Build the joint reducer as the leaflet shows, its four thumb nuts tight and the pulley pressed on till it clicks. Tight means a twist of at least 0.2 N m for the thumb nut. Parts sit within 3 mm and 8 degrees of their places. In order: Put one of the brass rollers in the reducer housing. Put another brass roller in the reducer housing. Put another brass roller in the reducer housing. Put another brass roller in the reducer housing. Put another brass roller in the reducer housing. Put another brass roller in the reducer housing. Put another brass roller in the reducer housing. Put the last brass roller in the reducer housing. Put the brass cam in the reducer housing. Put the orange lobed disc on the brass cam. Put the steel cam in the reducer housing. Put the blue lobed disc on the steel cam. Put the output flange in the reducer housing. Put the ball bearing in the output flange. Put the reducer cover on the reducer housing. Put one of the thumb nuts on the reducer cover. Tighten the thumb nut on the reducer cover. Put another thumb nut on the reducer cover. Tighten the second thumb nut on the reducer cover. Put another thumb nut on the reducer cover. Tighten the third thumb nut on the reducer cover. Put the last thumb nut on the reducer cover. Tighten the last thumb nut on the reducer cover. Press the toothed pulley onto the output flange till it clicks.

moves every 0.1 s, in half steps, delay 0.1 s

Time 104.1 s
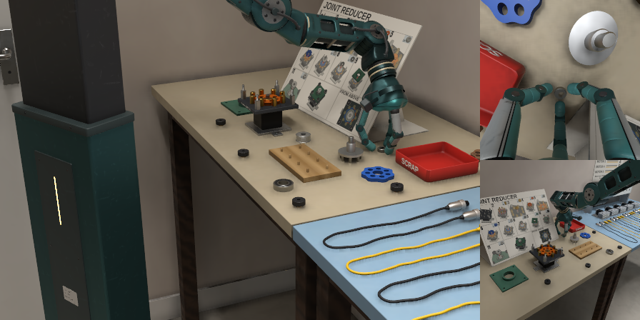C522 R578651644500600500459501591029t500477652i520511652m480512652e512570639

hold
Rt500505500i497498500m504498500
hold
Rt500505500i497498500m504498500
Rt500505500i496498500m504498500
Rt500505500m504498500
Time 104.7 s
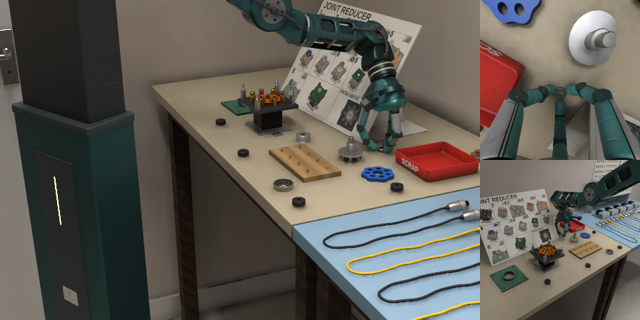C522 R578651644500600500459501591022t500482652i517510652m483510652e512570639

Rt500501500i499499500m504498500
Rt500505497i493496496m507496496
Rt500511494i486492492m514492491
Rt500514492i483490490m517490489
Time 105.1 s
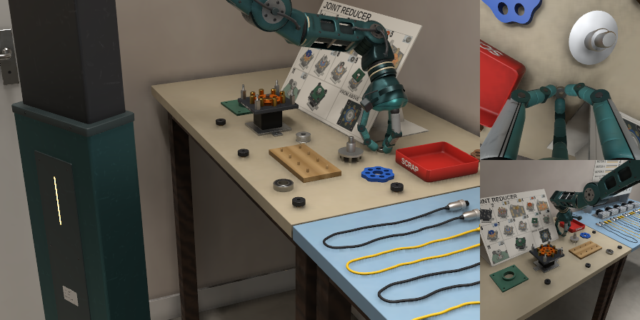C522 R578651644500600500459501591016t500485652i515509652m486508652e512570639

Rt500507497i491495496m508495496
R498506499t500504498m507496496
Rt500505497i491495495m509495495
Rt500506497i490494494
Rt500507497i489494494m511494494
Rt500508496i488493493m512493493
R498500499i487492492m513493492
R496486499t500509495i486492492m514492492
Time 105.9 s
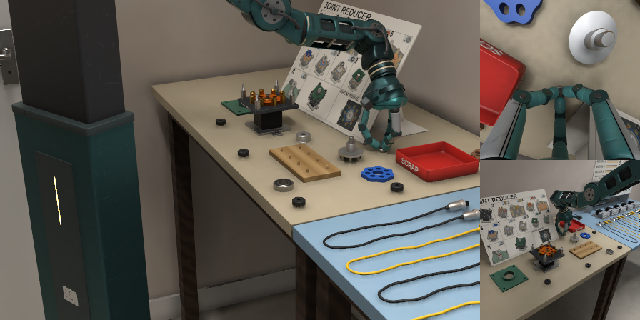C522 R578650644501600500459501591008t500489650i512507650m489506650e512570639

R487472498500502500500t500510495i485491491m515492491
R467460497500506500500
R440454492500508500500
R420450489500508500500
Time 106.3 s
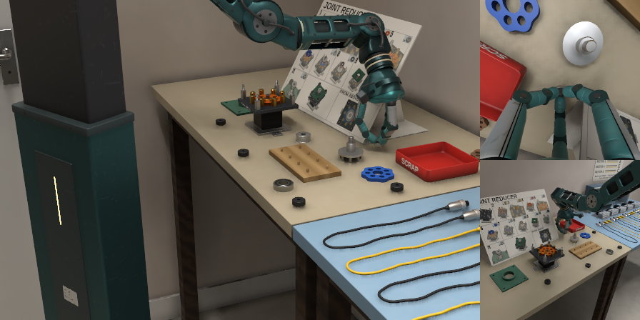C522 R575645644500600500461501592008t500489650i512507650m490506650e506577638

R414450495501512498500
R419452504505518496500
R439460514512520491500
R469476527517522488500
